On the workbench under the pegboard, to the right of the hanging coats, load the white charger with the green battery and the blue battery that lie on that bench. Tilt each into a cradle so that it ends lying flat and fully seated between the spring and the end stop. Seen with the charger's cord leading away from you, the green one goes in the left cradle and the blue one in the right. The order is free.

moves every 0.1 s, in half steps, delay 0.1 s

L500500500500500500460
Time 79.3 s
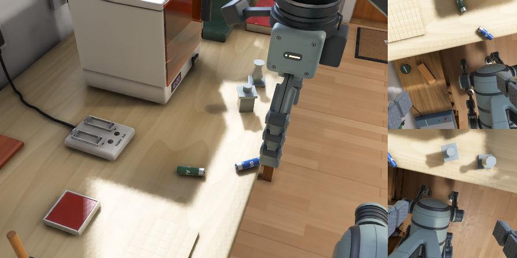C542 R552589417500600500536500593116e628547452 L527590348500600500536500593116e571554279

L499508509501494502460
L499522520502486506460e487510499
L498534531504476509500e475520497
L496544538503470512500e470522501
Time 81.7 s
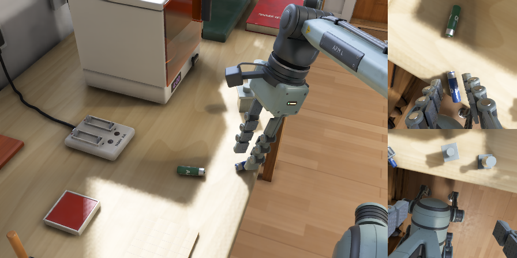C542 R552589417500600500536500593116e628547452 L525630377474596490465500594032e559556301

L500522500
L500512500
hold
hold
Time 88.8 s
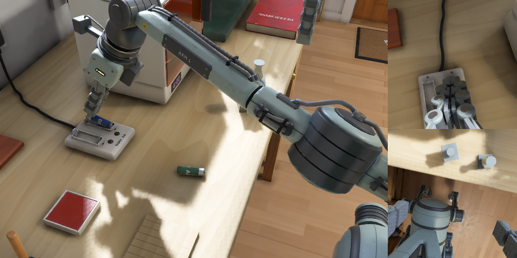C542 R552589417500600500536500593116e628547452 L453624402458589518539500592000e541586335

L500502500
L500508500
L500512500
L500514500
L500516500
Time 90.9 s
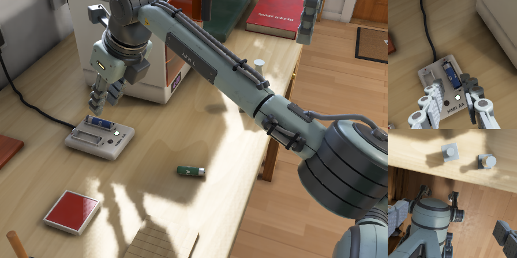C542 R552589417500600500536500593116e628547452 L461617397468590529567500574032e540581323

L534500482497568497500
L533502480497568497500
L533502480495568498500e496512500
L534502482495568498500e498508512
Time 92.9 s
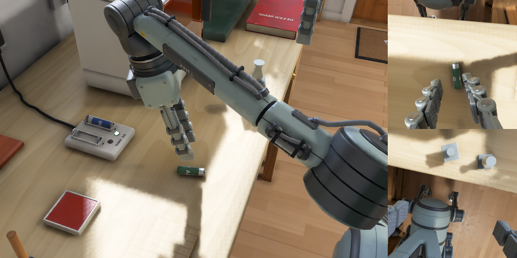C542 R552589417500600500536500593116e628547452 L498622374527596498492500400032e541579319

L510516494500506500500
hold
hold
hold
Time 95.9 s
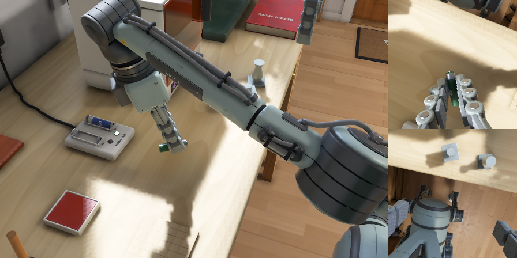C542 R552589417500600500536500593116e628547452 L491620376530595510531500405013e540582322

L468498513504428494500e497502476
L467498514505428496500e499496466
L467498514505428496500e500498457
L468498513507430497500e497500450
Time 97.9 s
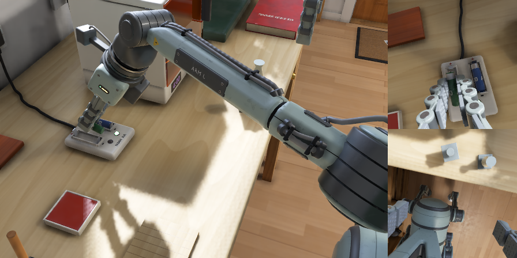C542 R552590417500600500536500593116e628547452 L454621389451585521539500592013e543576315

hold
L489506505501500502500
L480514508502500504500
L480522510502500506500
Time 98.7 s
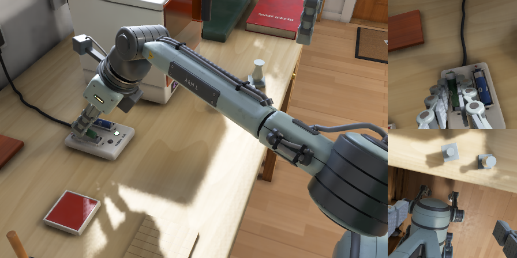C542 R552589417500600500536500593116e628547452 L450626391448582522539500592013e541579316

L500506500493500488500
L500506500494500485500
L500504500494500485510
L500502500496500491508
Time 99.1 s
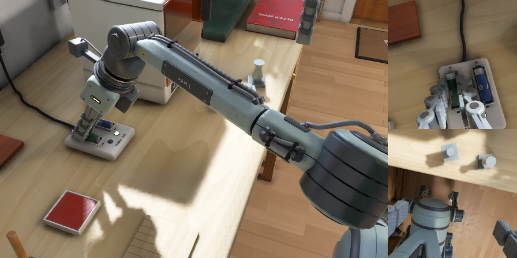C542 R552590417500600500536500593116e628547452 L450628391455587519539500592013e540581320

hold
L502500499
L500498500
L496488502
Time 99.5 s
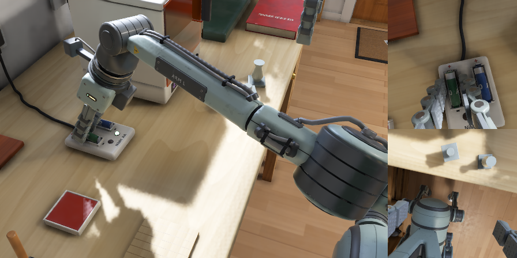C542 R552589417500600500536500593116e628547452 L451628391458589518539500592021e539583324

L494480502
L491480504
L491486504
L495494504
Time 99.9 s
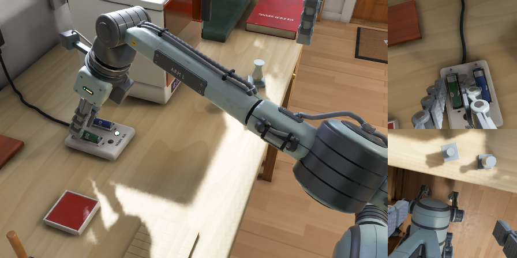C542 R552589417500600500536500593116e628547452 L449624391458589518539500592021e540583327

L498498501500500500500
hold
L498500501500500500479
hold
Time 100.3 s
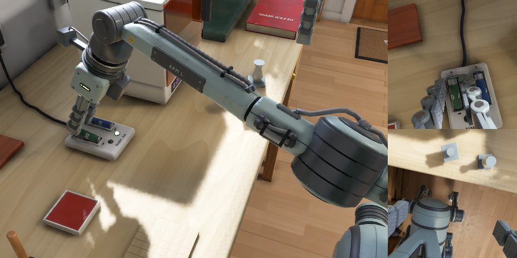C542 R552589417500600500536500593116e628547452 L449624391458589518539500592021e540584329

L500500500
hold
hold
hold
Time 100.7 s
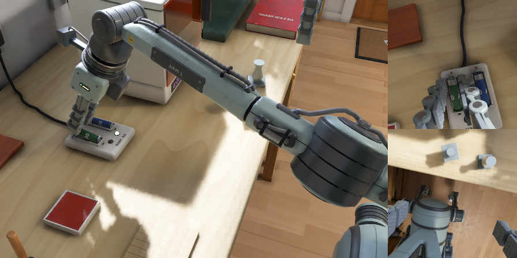C542 R552589417500600500536500593116e628547452 L448624392458589518539500592014e540584329

hold
hold
hold
L500506500
L500510500
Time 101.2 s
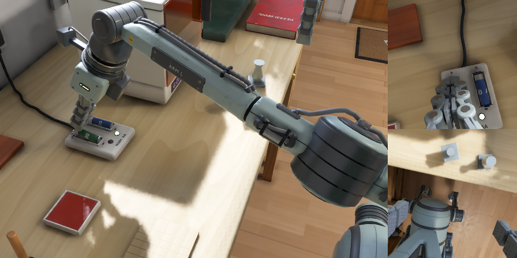C542 R552589417500600500536500593116e628547452 L448624391458589518539500592000e540584329

L500514500
L500514500
L500518500
L500522500
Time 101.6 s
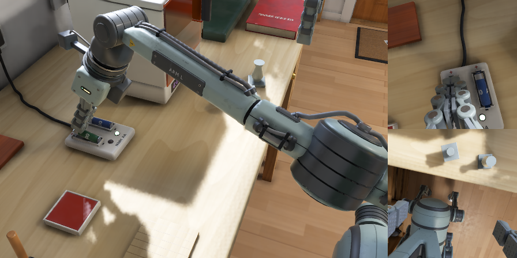C542 R553589417500600500536500593116e628547452 L449625391458589518539500592000e539584328

L500526500
L498528501e499504503
L498528501
hold
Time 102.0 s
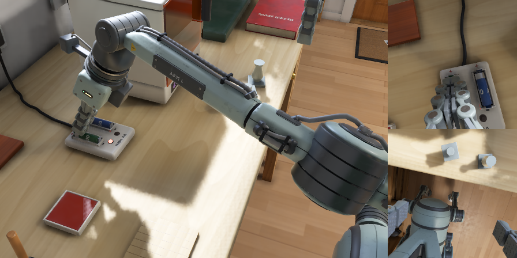C542 R553589417500600500536500593116e628547452 L449627391458589518539500592000e539584326

hold
L498504501
L500486500498500496526
L511456491
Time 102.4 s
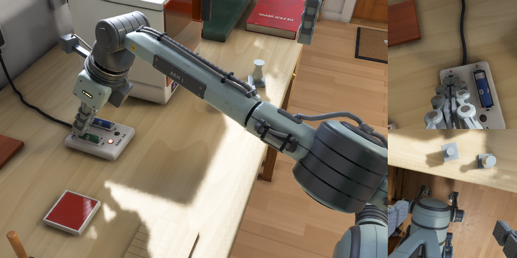C542 R552589417500600500536500593116e628547452 L449627391458589518539500592000e540584327

L526428479500500500540
L541424464500500500540e521444446
L553436455500500500540e526440425
L555444450500500500540e527450422
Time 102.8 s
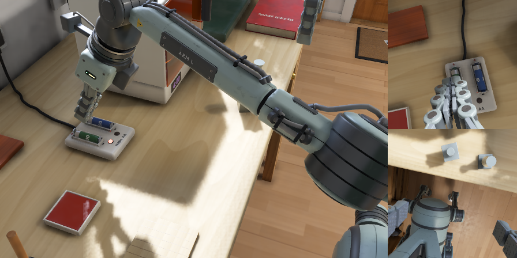C542 R552589417500600500536500593116e628547452 L454614387459589518539500592004e543577322

L552452453499500498540e525460434
L540464465e520472453
L526476479
L513490488
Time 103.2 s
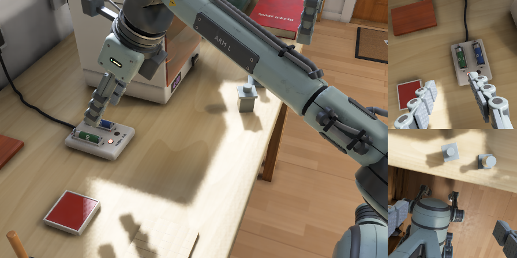C542 R552589417500600500536500593116e628547452 L465603378458589518539500592055e548567307

hold
hold
hold
hold
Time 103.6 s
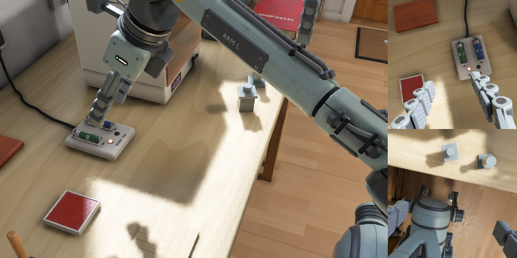C542 R552589417500600500536500593116e628547452 L467602376459589518539500592055e549566305

hold
hold
hold
hold
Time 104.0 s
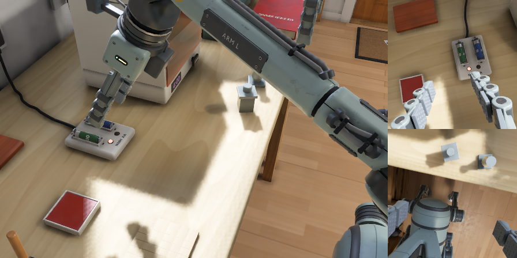C542 R552589417500600500536500593116e628547452 L467602376459589518539500592055e549567305

hold
hold
hold
hold
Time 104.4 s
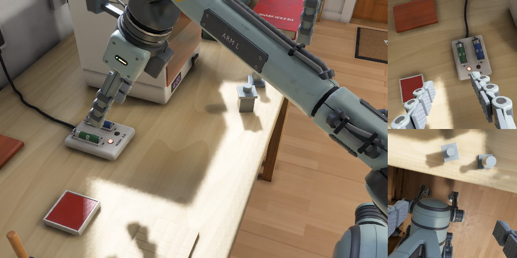C542 R552589417500600500536500593116e628547452 L467602376459589518539500592055e549567305

done
